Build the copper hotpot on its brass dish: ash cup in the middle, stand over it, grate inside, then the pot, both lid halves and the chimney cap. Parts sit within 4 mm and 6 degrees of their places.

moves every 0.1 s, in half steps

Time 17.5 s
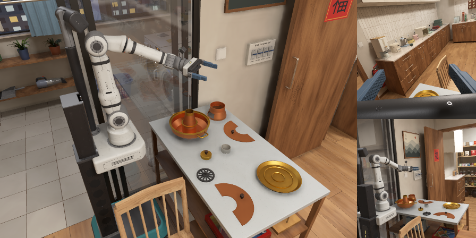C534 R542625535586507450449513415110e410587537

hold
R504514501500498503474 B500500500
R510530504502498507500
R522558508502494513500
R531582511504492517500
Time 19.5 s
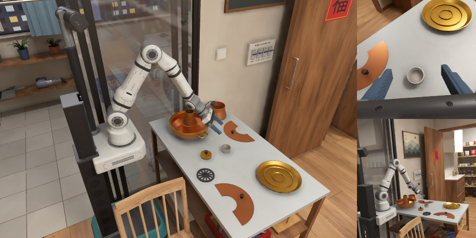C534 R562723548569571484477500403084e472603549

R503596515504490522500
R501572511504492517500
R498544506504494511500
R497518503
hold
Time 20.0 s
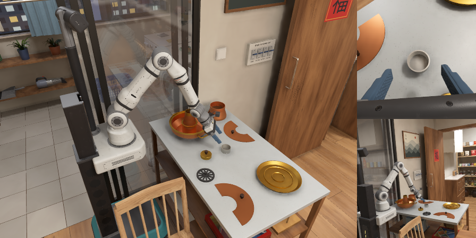C534 R562739551559580490483500401084e482611550

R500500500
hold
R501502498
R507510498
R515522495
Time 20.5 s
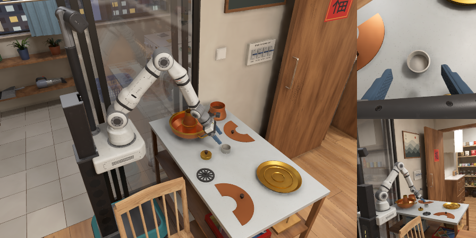C534 R563741551559580490483500401084e483611550

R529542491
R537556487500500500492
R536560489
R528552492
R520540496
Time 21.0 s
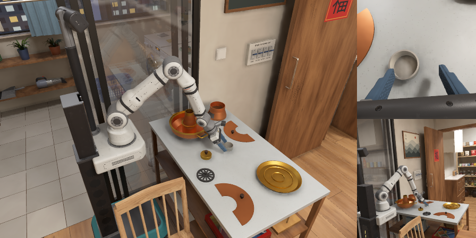C534 R571754548559580490483500401076e495623549

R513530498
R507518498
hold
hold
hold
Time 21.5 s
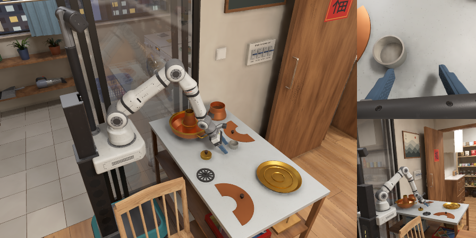C534 R573757548559580490483500401076e497626549

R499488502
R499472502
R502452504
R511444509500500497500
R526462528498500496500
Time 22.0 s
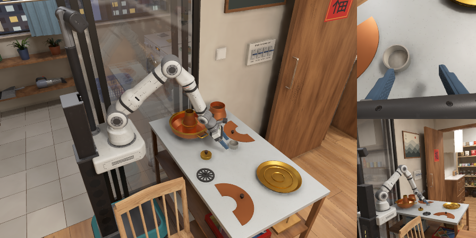C534 R574748549560579490483500401076e493621549

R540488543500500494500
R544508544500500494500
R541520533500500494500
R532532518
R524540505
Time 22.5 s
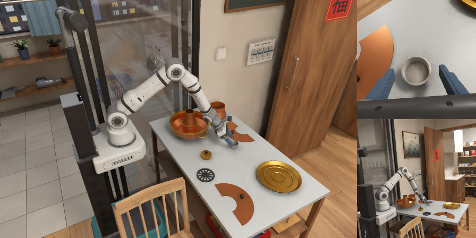C534 R584753558563577489483500401076e497627555

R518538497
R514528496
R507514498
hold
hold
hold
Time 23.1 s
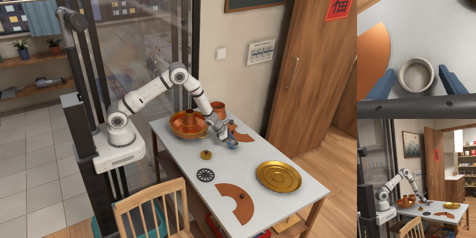C534 R586758557563577489483500401076e501633555

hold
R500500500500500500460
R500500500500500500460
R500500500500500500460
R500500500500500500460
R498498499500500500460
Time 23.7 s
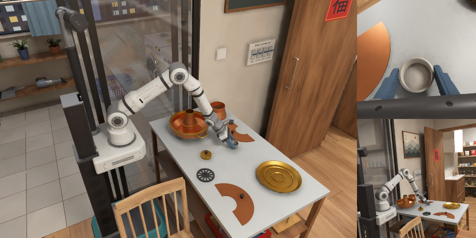C534 R586758557563577489483500401058e501633555

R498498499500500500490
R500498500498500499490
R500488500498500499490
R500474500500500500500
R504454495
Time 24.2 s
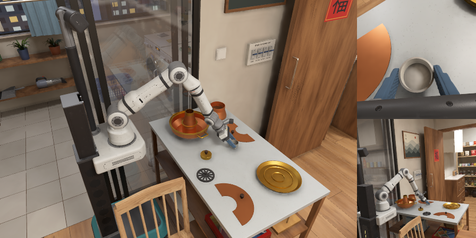C534 R586755557564576489483500401057e500631555

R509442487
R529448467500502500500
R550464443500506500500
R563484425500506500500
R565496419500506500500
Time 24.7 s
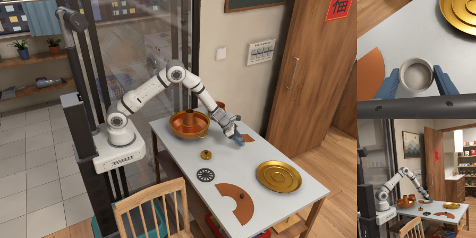C534 R596745546563577487480500402057e499628548

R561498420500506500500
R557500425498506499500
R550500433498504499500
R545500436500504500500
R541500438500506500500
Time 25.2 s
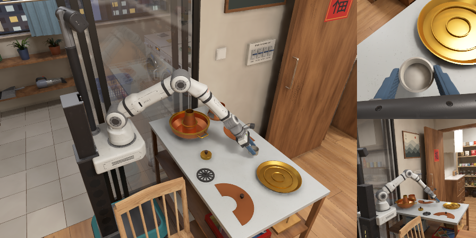C534 R610745527562577484476500403057e505637538

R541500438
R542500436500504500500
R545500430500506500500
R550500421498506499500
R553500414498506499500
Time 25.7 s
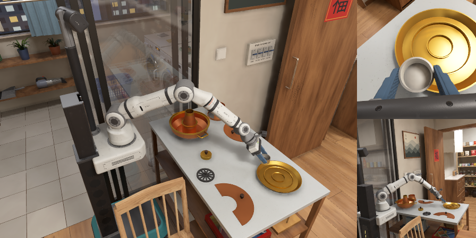C534 R622746509562577481471500404057e510648529

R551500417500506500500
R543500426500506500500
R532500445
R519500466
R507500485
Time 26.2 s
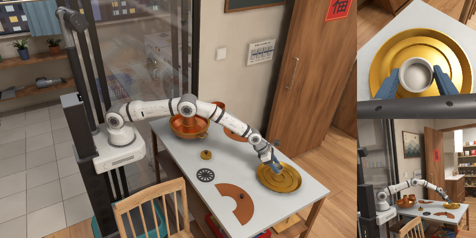C534 R632746493560577479467500406057e513662521

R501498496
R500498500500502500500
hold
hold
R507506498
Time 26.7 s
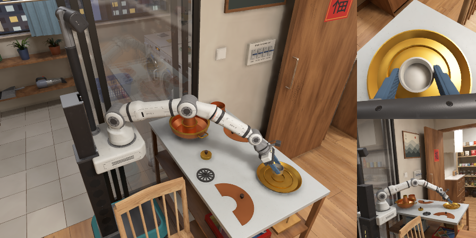C534 R632746492560577478466500406057e513663521

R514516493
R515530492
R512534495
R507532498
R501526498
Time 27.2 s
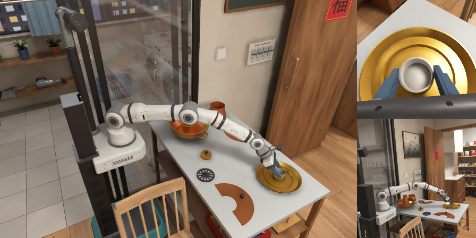C534 R635753491560577478466500406057e515673521

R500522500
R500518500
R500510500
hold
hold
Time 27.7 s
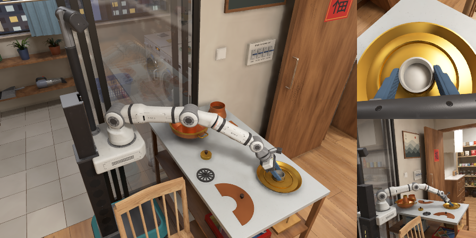C534 R635757491561577478466500406057e516676520

hold
R500502500500500500515
hold
hold
R500500500
hold
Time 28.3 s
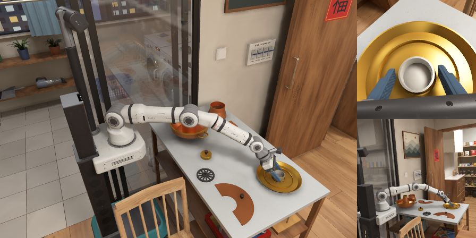C534 R635757491561577478466500406072e516676520

hold
R500498500
R500486500
R499470502
R495448509
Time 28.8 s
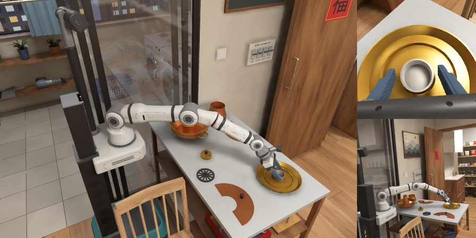C534 R635753491561577478466500406072e515674521

R492434522500498500464
R478440553500496500500
R468456583500494500500
R460472601500492503500
R458480607500492503500
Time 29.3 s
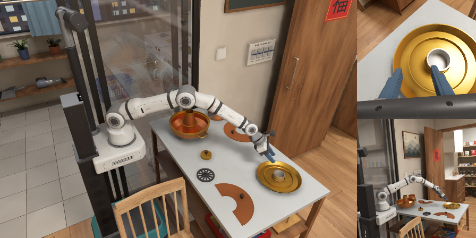C534 R628741509561577481471500404044e511653528

R456486605500492503500
R455486607502492501500
R455486607502494501500
R455486607502494501500
R455486607500492503500
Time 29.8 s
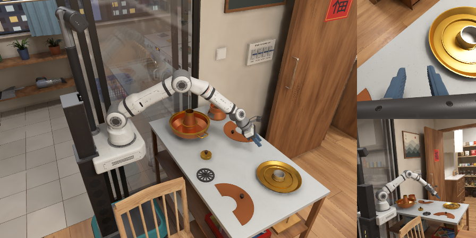C534 R616737537562577486477500403036e505638542

R454486605500492503500
R451486606500494500500
R449488604500494500500
R449488604502492501500
R449486604500492503500
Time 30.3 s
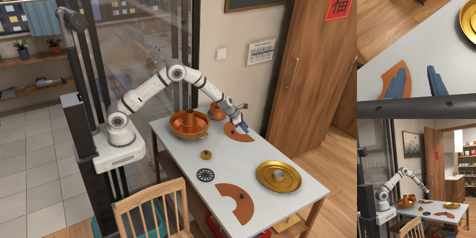C534 R604734565562578490484500401036e498629555

R448486603500494503500
R448486603502494501500
R445488600502492501500
R445486600502492501500
R442488601500494503500
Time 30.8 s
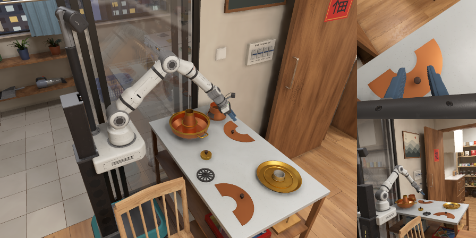C534 R591730589562579493489500401036e490622568

R442486601499494502500
R440486599500492500500
R440486599502492501500
R437486597502492501500
R437486597500492503500
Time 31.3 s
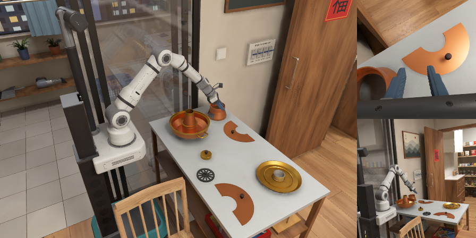C534 R573727618561579498497500400036e480619580

R440488591500494503500
R446488580502494501500
R460492558
R476494534
R490496515500498500500
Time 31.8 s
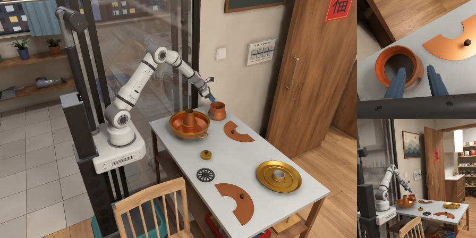C534 R563724634561580500500500400036e473618587

hold
R500500500
hold
R500502500
R507510498
R517524496
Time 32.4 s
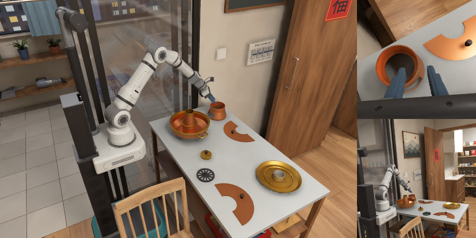C534 R563725634561579500501500400036e473618588

R532544496
R541560496502500501492
R535564496
R524556497500500500500
R514544499
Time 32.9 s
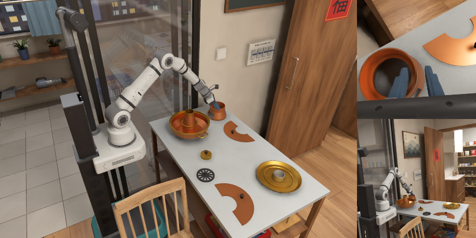C534 R571739633560580500500500400028e482629591

R507532501
R503520500
hold
hold
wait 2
R500498500500500500472
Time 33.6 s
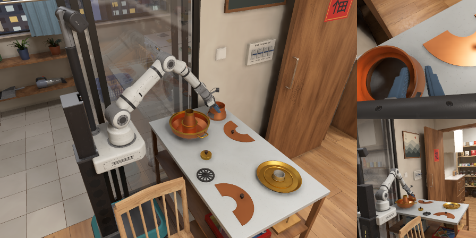C534 R572744633560580501500500400028e484632592

hold
hold
hold
hold
hold
